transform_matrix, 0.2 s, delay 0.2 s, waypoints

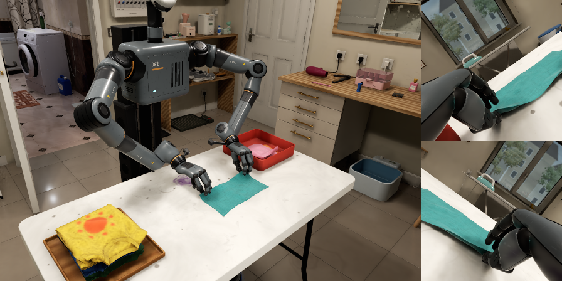R 483 -122 27, 48 9 -87, 87 1 49, 13, tips 17 32 123, 25 62 125, 6 61 125, -13 40 65. L 498 102 28, 47 -18 -86, -85 15 -50, 13, tips 17 -32 124, 25 -61 125, 6 -61 124, -13 -40 66. Base. Camera 1189 -869 735, -61 67 -43, 73 69 4
right matrix: -0.051 0.873 0.484 0.483 0.996 0.010 0.087 -0.122 0.071 0.487 -0.871 0.027; gripper: 0.013; thumb: 0.017 0.032 0.123; index: 0.025 0.062 0.125; middle: 0.006 0.061 0.125; ring: -0.013 0.040 0.065
left matrix: -0.221 -0.853 0.473 0.498 -0.972 0.150 -0.183 0.102 0.085 -0.500 -0.862 0.028; gripper: 0.013; thumb: 0.017 -0.032 0.124; index: 0.025 -0.061 0.125; middle: 0.006 -0.061 0.124; ring: -0.013 -0.040 0.066
base: 0.000 0.000 0.000

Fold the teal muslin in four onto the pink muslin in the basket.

right matrix: -0.048 0.890 0.453 0.478 0.996 0.010 0.087 -0.121 0.073 0.455 -0.887 0.028; gripper: 0.019; thumb: 0.017 0.029 0.124; index: 0.025 0.065 0.125; middle: 0.006 0.065 0.125; ring: -0.013 0.040 0.066
left matrix: -0.218 -0.873 0.436 0.493 -0.972 0.154 -0.177 0.102 0.087 -0.462 -0.882 0.030; gripper: 0.020; thumb: 0.017 -0.029 0.124; index: 0.025 -0.065 0.125; middle: 0.006 -0.065 0.124; ring: -0.014 -0.041 0.066
